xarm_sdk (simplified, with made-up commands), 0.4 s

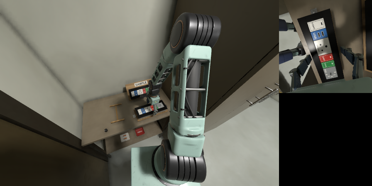R 420 4 44, 0 -1 -100, 96 28 0, 116. Base. Camera -2 130 724, 66 -4 -75, -7 -100 0
arm.set_servo_cartesian([419.8, 3.9, 43.8, 179.9, 0.4, 106.2])
arm.set_gripper_position(712)
base.move(0.0, 0.0, 0.0)

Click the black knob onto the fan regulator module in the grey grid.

arm.set_servo_cartesian([411.0, 23.9, 75.2, 180.4, -0.2, 106.2])
arm.set_gripper_position(466)
